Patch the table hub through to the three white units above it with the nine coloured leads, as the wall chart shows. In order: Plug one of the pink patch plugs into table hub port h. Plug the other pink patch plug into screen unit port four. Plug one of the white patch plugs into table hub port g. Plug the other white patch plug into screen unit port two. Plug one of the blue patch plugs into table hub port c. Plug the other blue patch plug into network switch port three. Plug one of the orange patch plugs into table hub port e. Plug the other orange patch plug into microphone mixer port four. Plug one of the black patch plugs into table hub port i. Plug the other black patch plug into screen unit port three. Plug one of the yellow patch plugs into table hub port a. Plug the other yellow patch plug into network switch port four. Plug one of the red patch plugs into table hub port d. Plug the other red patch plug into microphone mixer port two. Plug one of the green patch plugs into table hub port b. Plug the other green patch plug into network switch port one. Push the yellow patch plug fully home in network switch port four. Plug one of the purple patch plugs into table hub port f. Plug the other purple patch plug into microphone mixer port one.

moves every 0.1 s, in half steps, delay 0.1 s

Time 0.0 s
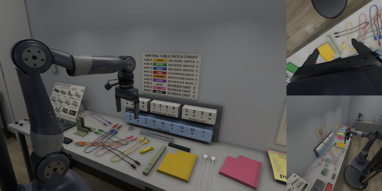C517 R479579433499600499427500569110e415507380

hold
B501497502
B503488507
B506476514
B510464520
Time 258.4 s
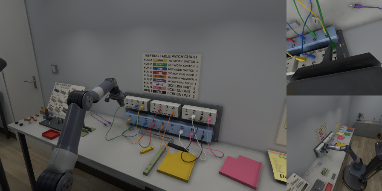C517 R459612555525585547412500547015e423565446

R518496510
R511496507
R508500505
R506502506
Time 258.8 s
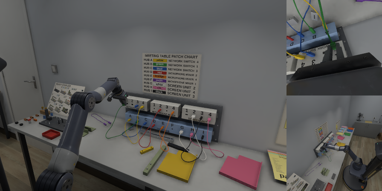C517 R462611558525584548412499547015e424567448

R506502506
R505500504
R503498505
R507498512
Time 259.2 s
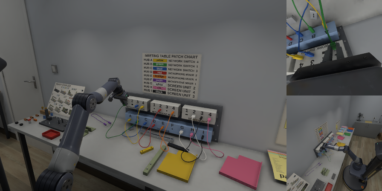C517 R463612559525584548412499547015e425569450

R510498517
R512498521
R513498525
hold
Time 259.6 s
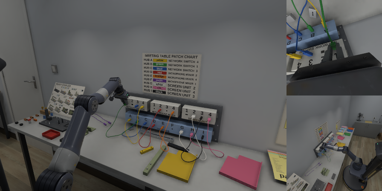C517 R465612562524585546412500548015e427574455

R510498520
hold
hold
R505498509
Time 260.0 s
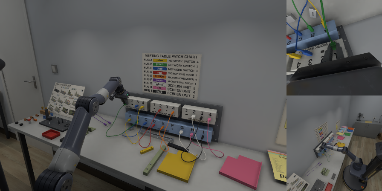C517 R465612562524586545412500548015e427575456

R500498500
R499498498
hold
hold
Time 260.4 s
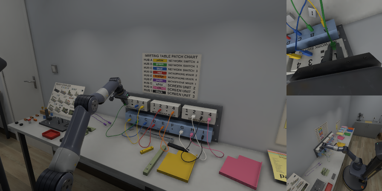C517 R465612562525585547412500548015e426572453

hold
R501498502502500499515
hold
hold
hold
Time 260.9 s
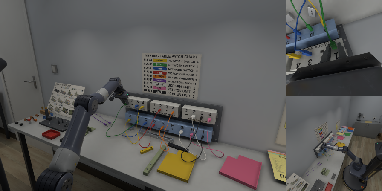C517 R465612562525584547412500548029e426572454

R500494496
R496476481
R494458464
R502454438
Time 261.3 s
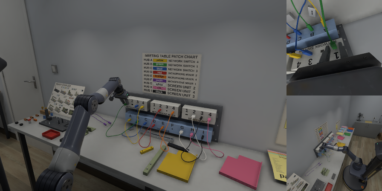C517 R464611561525584548412500547030e425571452

R521466418
R548476413
R570488426498498501500
R587496443
